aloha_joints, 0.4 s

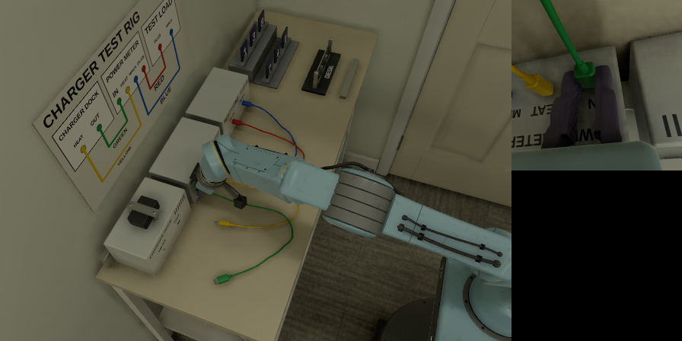R joints -15 60 -35 66 34 49 -42, 787 -15 50, 39 0 -92, 0 100 0, 15. Torso joints 459. Camera 428 465 967, 23 -52 -82, -93 -36 -3
[-0.261, 1.053, -0.609, 1.158, 0.585, 0.854, -0.731, 0.20, 0.459]

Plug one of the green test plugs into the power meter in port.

[-0.252, 1.071, -0.608, 1.121, 0.582, 0.860, -0.728, 0.00, 0.459]
